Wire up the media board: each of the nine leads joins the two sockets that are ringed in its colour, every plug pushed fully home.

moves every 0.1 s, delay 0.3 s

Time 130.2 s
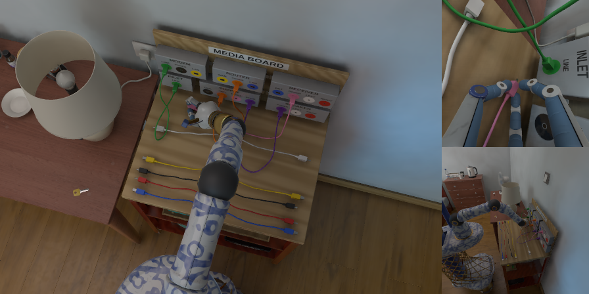C571 R480861413447563557536455582016t500485647i513508646m485509647e501764322

Ri493496496
Rt500510495i496498498m511491493
R500499500t500508496i499499500m509492495
R503493496
R508485491
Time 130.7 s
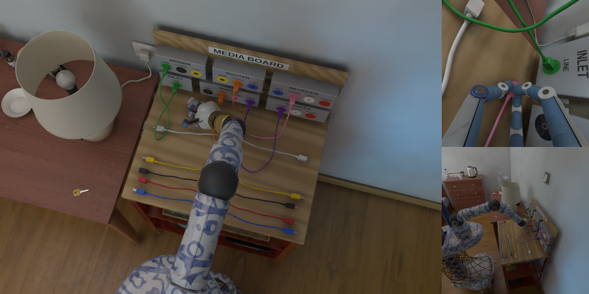C571 R480861413447563557536455582005t500487646i503502641m489510645e501764322

R515477484i498499499
R519474478
R514476474500498501500t500509496i497498499m510491494
R503481472499495501500t500510495i496497498m511490493
R484489473498491503500t500512495i494496497m513489492
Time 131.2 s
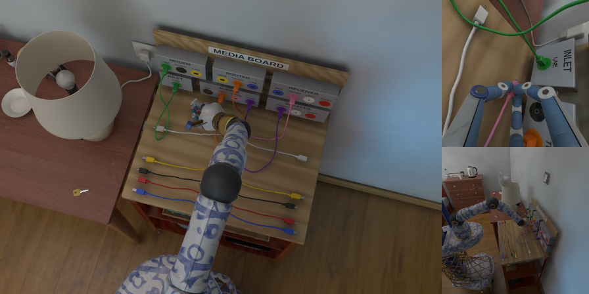C571 R484854409447563558536455582006t500487646i504502641m489510645e503758319

R469497472498488504500t500512494i494496496m514489491
R466502468498488504500e500493495
R472502461498491503500
R486500453499495502500
R500498447500499501500
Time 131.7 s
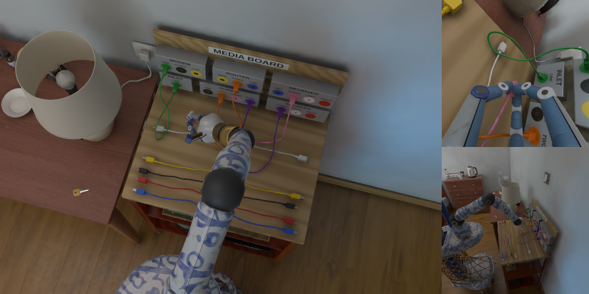C571 R478848393438561549527458587005t500487646i503502641m489510645e504748313

R512498445500504501500
R520496447499509501500
R525491457500515501500
R530485468500519501500
R533477482501523501500
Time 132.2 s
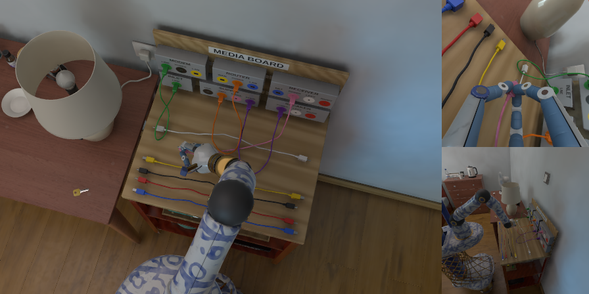C571 R476848367436560548528459587005t500487646i503502641m489510645e508738304

R534471493501525501500
R535470501501526500500t500510494i496498497m511490493
R536472507502526500500t500512494i495497496m513489492
R535478515502526501500t500512493i494496496m514489491
R533484524502527501500
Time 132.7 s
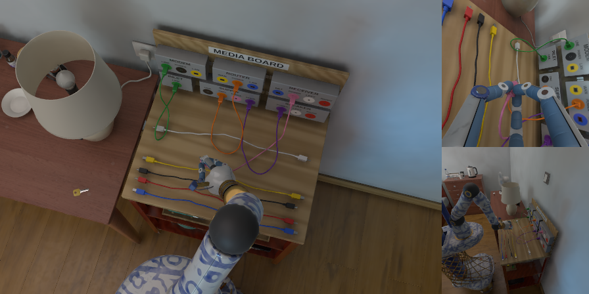C571 R494837356459558570560459569005t500487646i503502641m489510645e510725288

R526494533502527501500
R518503539502527500500
R507513542502527500500
R497520541502527500500
R489525537502524500500
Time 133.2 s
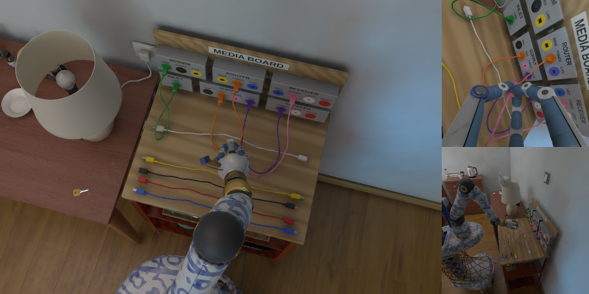C571 R511828369496555583585458532005t500488646i503502641m489510645e502720284

R487527534501519500500
R492528533501513500500
R498526532501507500500
R504523530
R506518528
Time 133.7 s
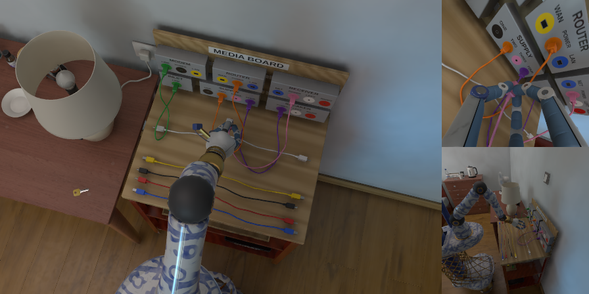C571 R510840388529553580591459494005t500488646i503502641m489510645e489731304

R505513523
R504508518
R502504510
Rt500508496i499499499m509491494
hold
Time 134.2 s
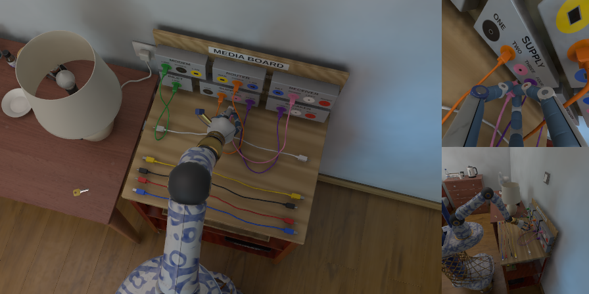C571 R512849403532553579591459490005t500488646i503502641m489510645e486744315

hold
R500499503501500499500m509491495
R501499505503499499500
R501500506504499499500e500506504
R502500506504499499500e499506504
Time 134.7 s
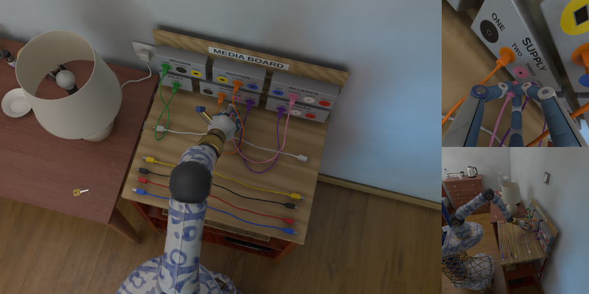C571 R513850404532552579591459490005t500487646i503502641m489510645e487746316

R501500507
R502500507
R502499506
R502500505
R502500505
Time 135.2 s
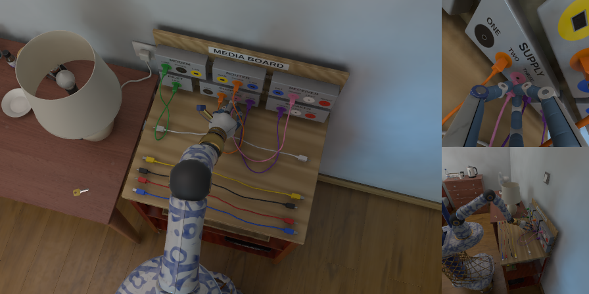C571 R513850408532548582590458489005t500487646i503502641m489510646e487748318

R502500506t500509496m510491493
Rt500510495i497498498m512490492
Rt500511494i495497497m513489491
Rt500510495i497498499m511489493
Rt500511495i496497498m512488492
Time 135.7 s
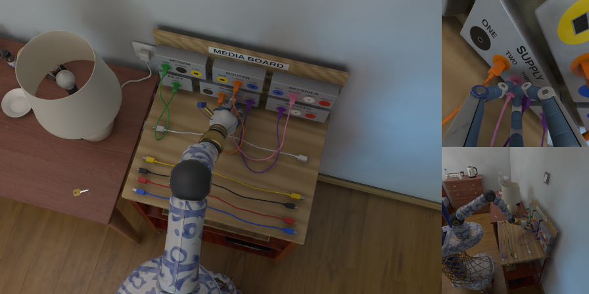C571 R514849410532548582590458490005t500487646i503502641m489510645e487749319

Rt500512494i495497497m513488491
hold
R501500503
R502500505
R502501506
R502501506
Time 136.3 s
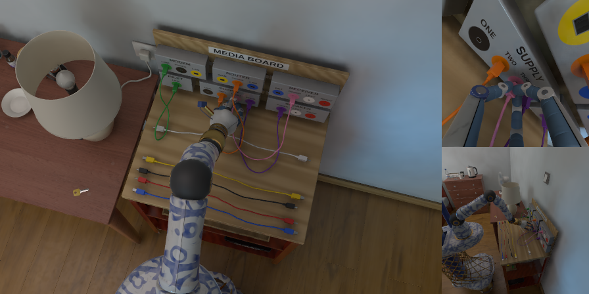C571 R514850411532548582590458490004t500488646i502502641m489510645e487750319

R502501505
R502500505
hold
hold
hold
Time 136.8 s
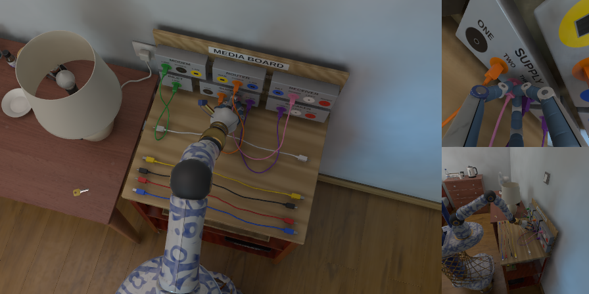C571 R515850412532548582590458490004t500488646i502502641m489510645e487751319

R501501505
hold
Ri497497498m513487490
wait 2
R500500502t500506497i498499499m507493496
R499499499t500500501i500500501m500500501
Rt500499500i501500500m499500500
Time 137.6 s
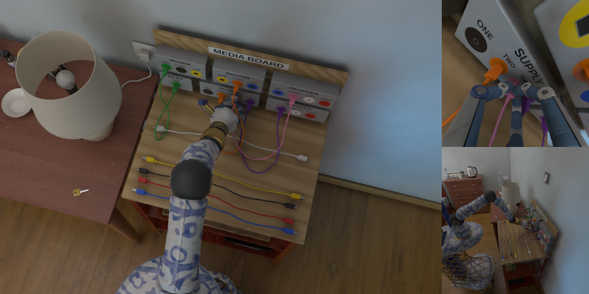C571 R515850412532548582590458490004t500488646i502502640m489510645e487751319

R500499499t500498500i502501500m499500500
R499500497501499499500t500498499i503501500m499500499
R499500493502497499500t500497499i503502500m498501499
R499499487502495498500t500497499i503502500m497501499
R498497482502494498500t500498500
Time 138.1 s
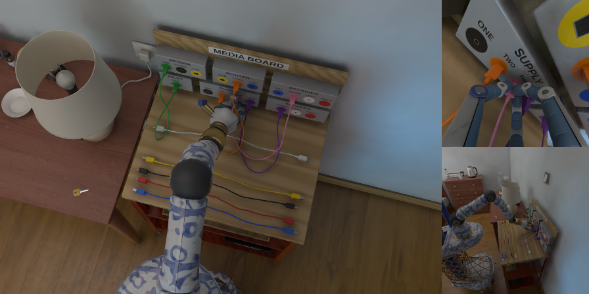C571 R514849412532548582590458490008t500485646i503502640m487511646e487750319

R495491478503493497500t500497501i506503503m498500501
R495485476503493497500i508505504m499499501
R494486478t500498501i509505505m499498501
R496490482i507504504m499499501
R497495490t500499500
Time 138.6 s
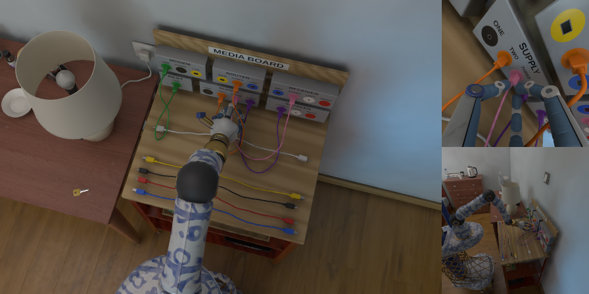C571 R513847403525543587589454497016t500482646i508505642m484512645e490747317

Rt500499500i503501501m499500500
hold
hold
hold
R510490494501509501500
R521480487502518502500t500504499i495497498m504497498
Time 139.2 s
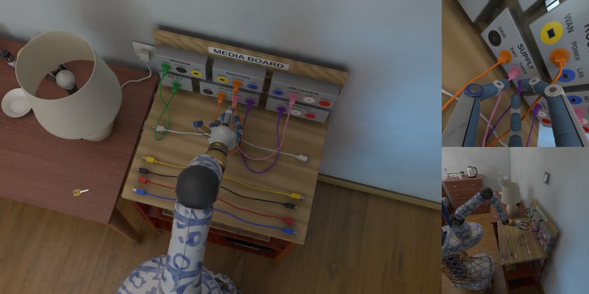C571 R511843397524542588589454498025t500480646i517510646m482511646e491741313

R528474484502523502500t500501500i499500500m501499500
R530471485502526502500t500504499i494497498m505497498
R530469484501527501500t500499501i502502501m499501501
R528468481500527502500
R528470478499528503500t500498501
